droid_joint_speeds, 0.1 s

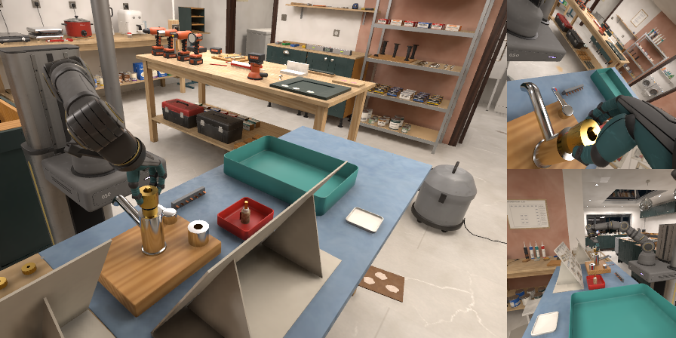R joints 34 44 20 54 18 103 -120, 493 -107 187, 0 0 -100, -25 97 0, 33, tips 13 16 104, 20 61 105, 5 62 106. Torso joints 548. Base. Camera 991 -430 560, -52 72 -47, 79 61 6

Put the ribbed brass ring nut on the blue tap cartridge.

[0.01, 0.00, 0.00, 0.05, 0.00, -0.04, -0.02, 0.77, 0.000, 0.000, 0.000, 0.000, 0.000, 0.000, 0.000, 0.000, 0.000, 0.000, 0.000, 0.000, 0.00]
